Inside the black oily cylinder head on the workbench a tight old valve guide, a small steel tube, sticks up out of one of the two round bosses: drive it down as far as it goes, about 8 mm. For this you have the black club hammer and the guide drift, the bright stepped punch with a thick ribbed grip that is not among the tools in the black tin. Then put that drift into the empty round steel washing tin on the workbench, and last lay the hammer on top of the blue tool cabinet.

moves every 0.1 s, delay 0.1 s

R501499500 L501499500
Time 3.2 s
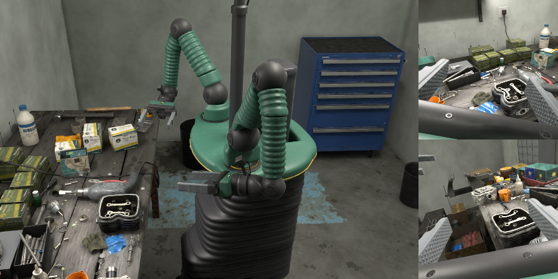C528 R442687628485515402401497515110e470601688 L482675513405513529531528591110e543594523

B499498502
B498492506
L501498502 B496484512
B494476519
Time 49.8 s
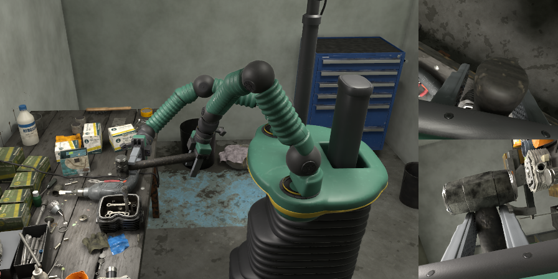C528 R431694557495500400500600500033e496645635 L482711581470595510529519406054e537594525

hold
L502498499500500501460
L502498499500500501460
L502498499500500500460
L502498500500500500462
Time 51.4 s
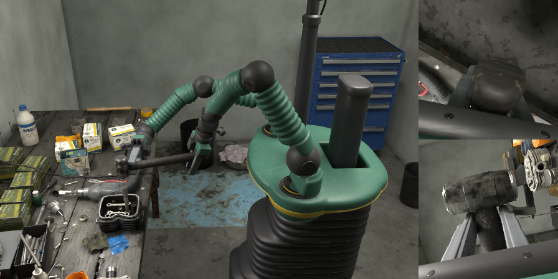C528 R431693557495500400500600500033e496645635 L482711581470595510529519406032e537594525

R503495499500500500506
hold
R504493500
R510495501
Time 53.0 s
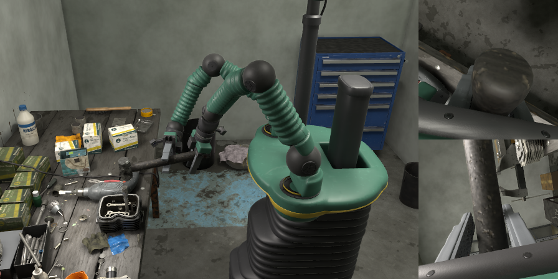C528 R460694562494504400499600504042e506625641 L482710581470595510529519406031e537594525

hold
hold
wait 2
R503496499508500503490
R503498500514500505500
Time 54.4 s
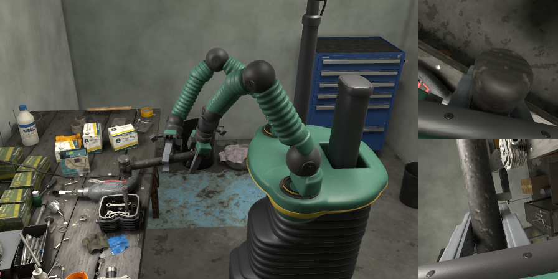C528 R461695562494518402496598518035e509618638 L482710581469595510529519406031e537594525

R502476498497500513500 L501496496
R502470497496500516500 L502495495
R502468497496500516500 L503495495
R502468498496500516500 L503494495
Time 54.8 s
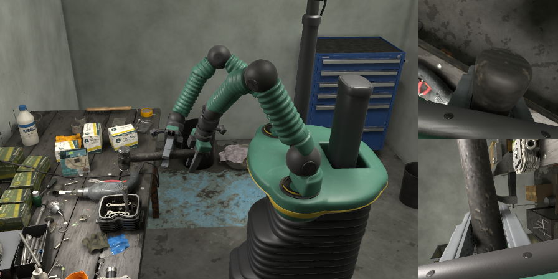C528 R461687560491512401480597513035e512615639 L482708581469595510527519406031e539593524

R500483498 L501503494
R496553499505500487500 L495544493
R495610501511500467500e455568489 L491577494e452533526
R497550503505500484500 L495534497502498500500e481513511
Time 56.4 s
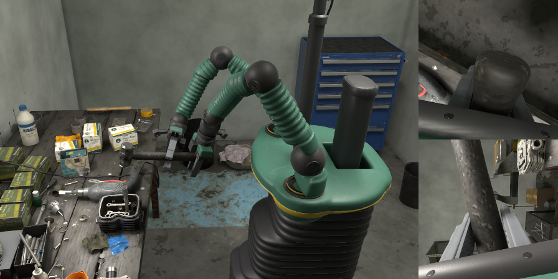C528 R461705559494518402492598518035e504627638 L481722579469595510529519406031e530599529

R498443503494500516500e520468504 L502468500e522484487
R511407503494501527500 L517438500
R516431497495499520500 L521465497
R503537498504500490500 L504527495
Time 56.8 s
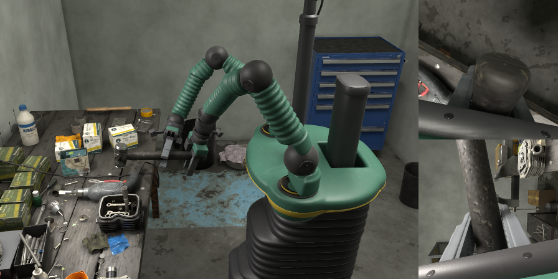C528 R463683560491509401472595511035e512614639 L483708580469594510527519406031e539593525

R487609501510500467500 L488575494e455531527
R486555504505500483500 L488537498e482513512
R498441503495500517500 L502467500e522485487
R511407503493501527500 L517438500e535476479
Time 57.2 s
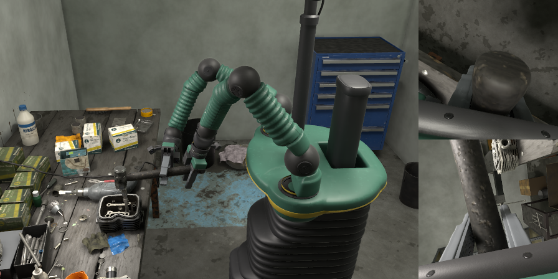C528 R457700560492515401487598516037e507622639 L477718580470595511528519406031e534596527

R516431497495499520500 L521465497500499501500
R502534499504499490500 L504528496
R487609501510500466500e456567490 L488574495
R487556503505500483500e479532494 L489538498
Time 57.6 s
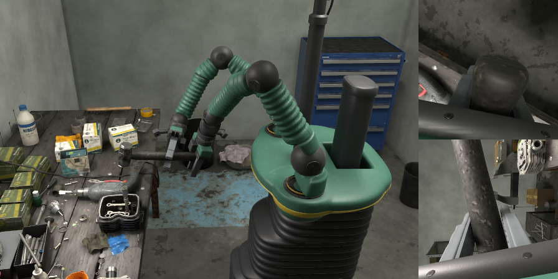C528 R461705559493517402493598518035e504627638 L481722579469595510529519406031e530599530

R498444502495500517500 L502468500
R511407502494501527500 L517438500
R516430497495499520500 L521464497
R503534499504499490500 L505528496e478513510
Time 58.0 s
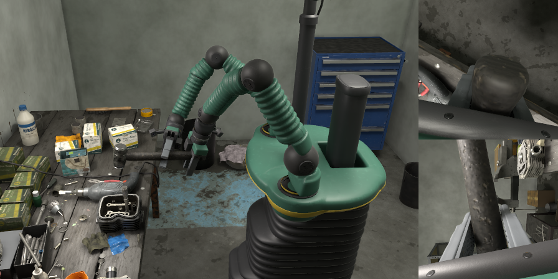C528 R463683559491509401472595512035e513613639 L482708580469595510527519406031e539593525

R487609501510500467500 L489575496e454532527
R486556503505500483500 L489538498e482513513
R497443502494500516500 L502468500e522485487
R511407503493501527500 L517438500e535476479
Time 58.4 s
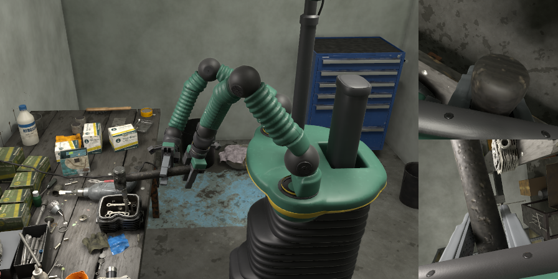C528 R457700560492515401488598516036e507622640 L477718580471595511528519406031e534596527

R516431497495499520500 L521464498
R502534499504499490500 L505527496
R487609501509500467500e455569490 L489575495e456531529
R486556503504500484500 L489538498e482513514
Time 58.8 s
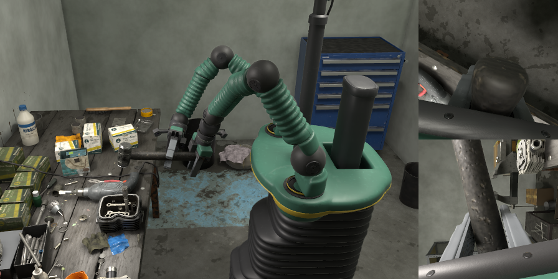C528 R461705559493518402493598518035e504627638 L481722579470595510529519406031e530599530

R497444502495499517500 L502468501e522484488
R511407502494501527500 L518438501e535476479
R516418497494499524500 L523457498
R505460499497499513500 L513481497
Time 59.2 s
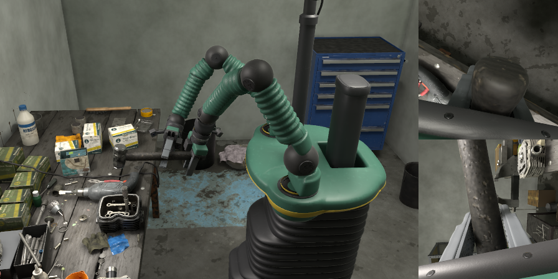C528 R463682560490508401470595511035e513613639 L482707580469595510528519406031e540593525

R491487500
R487498502499500502500
R493496502
hold
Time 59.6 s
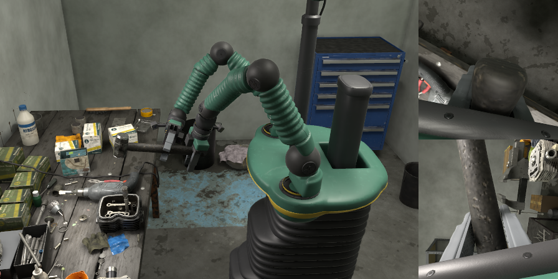C528 R460681560490507401469595510035e514612640 L480706579471595510528518406031e540593524

R500531504503500491500 L506525501
R494602508510500468500 L497571504e455529531
R492596511510500470500 L494563506
R496494508500500502500 L499498505
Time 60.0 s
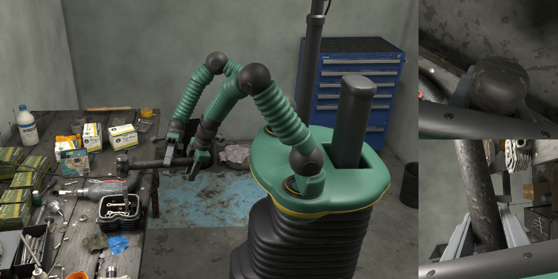C528 R460707561495515401495599515035e503629640 L480725581471595510529519406031e528600532

R503420505496501524500 L509446504
R513409498493500526500 L519447499
R508481497499499506500 L513496496
R493586499508499474500e462556492 L496560495e463527522
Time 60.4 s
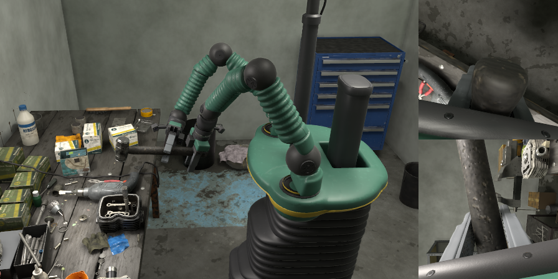C528 R463684562491510401472595512035e512615641 L483709582469595510528519406031e537594528

R486594502509500471500 L489563497
R492497503500501501500 L495500501
R504419502496502524500 L510446502
R516407498494499526500 L523445499
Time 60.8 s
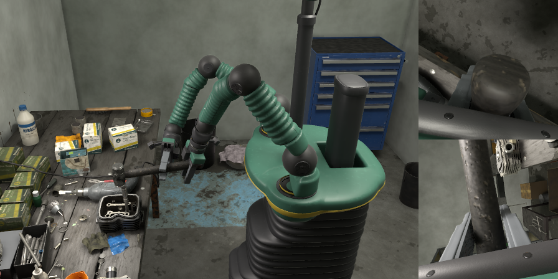C528 R458694564491513401482597514036e509618641 L478714583471595511528519406031e535595528

R510479496499498506500 L514495497
R492585498507499474500e461557492 L495561496e463526523
R484595501508500471500 L488564497e466526523
R492496502499500502500 L496500500e504497499
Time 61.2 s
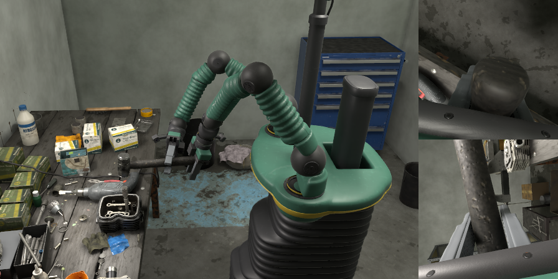C528 R459707562495517402496598517036e503629639 L480725581471595511529520406031e528601532

R505418502494501525500 L510444502e533476484
R516406498493500526500 L523445500e529481484
R510478497499499506500 L515495497e500501502
R493584498507499474500 L495561495e464525524
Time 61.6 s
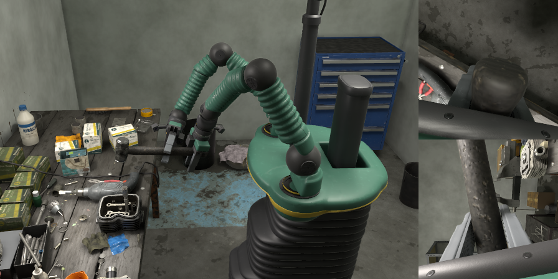C528 R464684562491511401473596513035e512614641 L483709582469595510528519406031e537594527

R484594501507500472500 L487564497e467525525
R492495502498500502500 L495500501e505497500
R505418502494501525500 L511445503e531477482
R516406497493499526500 L523445499e528481483
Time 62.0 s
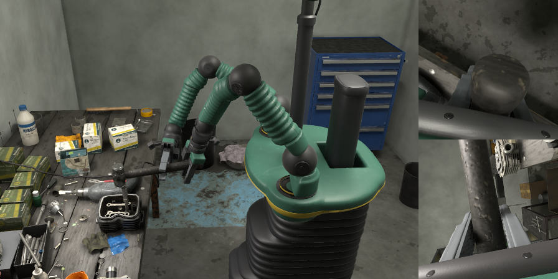C528 R458694564491513401483597514036e509619641 L478714583471595510528519406031e536595528

R511479496499499506500 L514495497
R493585498508499474500 L495561496
R485594501508500471500 L487564497
R492495502499501501500 L495500501
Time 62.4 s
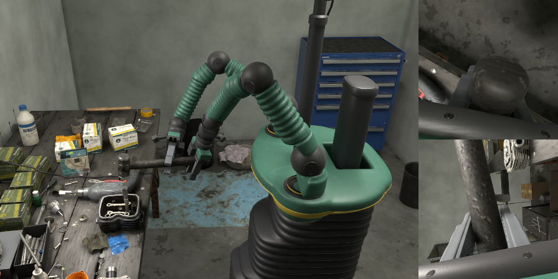C528 R459707562496516401495599516036e503630640 L479725581470595510529520406031e529600533

R505418503495502525500e530450503 L511446503
R516406497493499526500 L523445499
R511478495499499507500 L514495497e497501499
R493584497507500474500 L495561496e462527522
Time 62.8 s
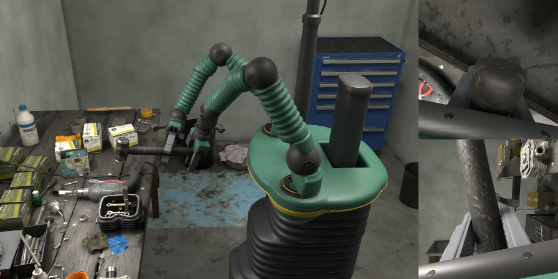C528 R463684563491511401472595513035e512614641 L483709582469595510528520406031e537594528

R485593500507500471500 L487564497
R492495502499500501500 L495500501
R505418503496502524500 L511446504
R516406498493500526500 L523445500
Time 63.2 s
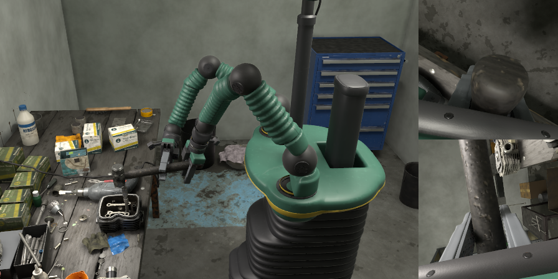C528 R458695564491513401483597515036e509619642 L478714583471595511528519406031e536595529

R511477496498499507500 L514495497
R494583498507499475500e462556492 L495561496e462526523
R486592500508500471500 L488564497
R492494501499500501500 L495500501
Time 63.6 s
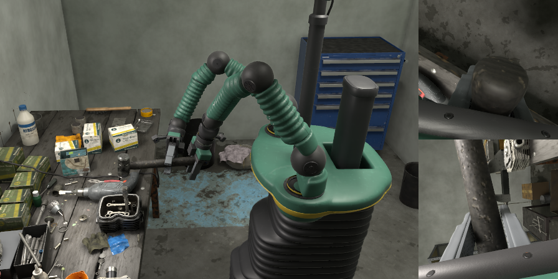C528 R460707562495516401496599516036e503629640 L479725581470595510529519406031e529600533

R505418502495502525500 L511446503
R516408497493500527500 L523446499
R511476496499499507500 L514496497
R493581498507499475500 L495560496e463526524
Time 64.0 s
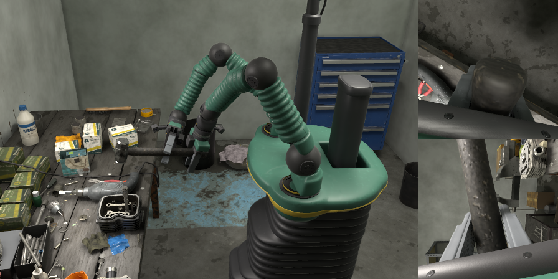C528 R463685563491511401473595513035e512615641 L483709582469595510528520406031e538594528

R485590500507500472500 L488563498e465526524
R492494501499501501500 L495500501e504498499
R504418502496502525500 L511446504e530478481
R516408497493500526500 L523445499
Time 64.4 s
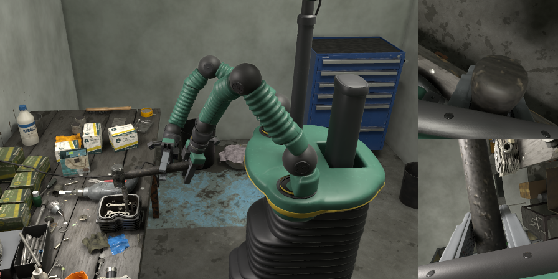C528 R458695564491513401483597515036e509619642 L478714583471595511529519406031e536595528

R512436496494499520500 L519470498
R498471498 L506490499
hold
hold
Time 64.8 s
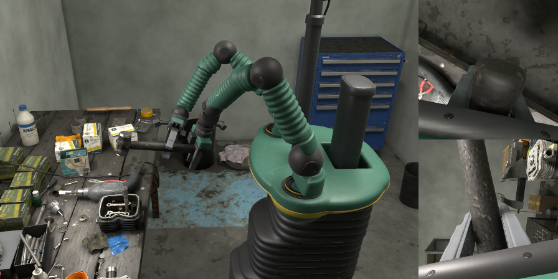C528 R461681563490508401469594511035e515613642 L481706582471595510529519406031e540593526

hold
R500561502506499481500e470540495 L502547501
R499615503511499464500e452571490 L498581501
R497556504505501483500e478533497 L498538501
